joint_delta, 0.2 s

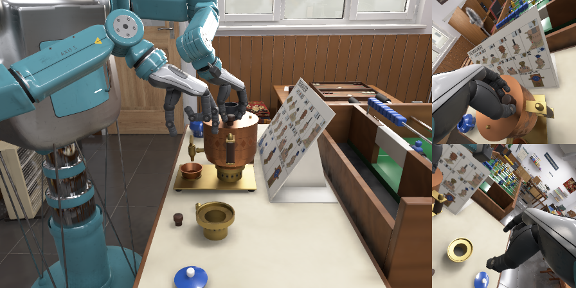R joints 62 33 -56 109 39 -79 41, 535 -107 289, 7 3 -100, 94 33 8, 47, tips 15 4 124, 15 89 125, 6 44 74. L joints 93 20 -105 93 62 -102 136, 512 151 235, 0 0 -100, -48 -88 0, 28, tips 15 -25 124, 24 -69 125, 7 -68 125. Torso joints 344. Base. Camera 842 -663 529, -39 83 -40, 91 42 -1

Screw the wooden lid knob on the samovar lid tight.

R500500500500500500500501t500500500i500500500m500500500 L500500500500500500499491t500495500i500504500m500505500 B500500500
